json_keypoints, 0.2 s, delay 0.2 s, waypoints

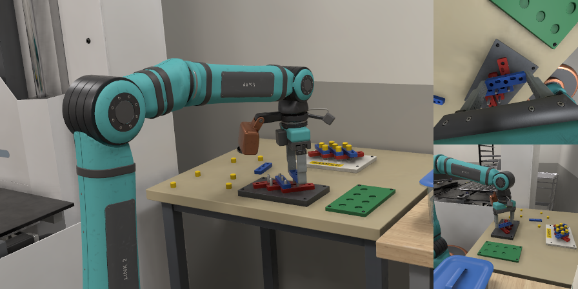R 648 45 61, 0 0 -100, -54 -84 0, 82. Camera -495 -1001 549, 63 74 -25, 74 -66 -8
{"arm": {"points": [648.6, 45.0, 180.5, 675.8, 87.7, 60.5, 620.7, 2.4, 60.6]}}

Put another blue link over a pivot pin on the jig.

{"arm": {"points": [648.6, 44.8, 173.3, 673.6, 83.2, 53.3, 623.3, 6.7, 53.3]}}
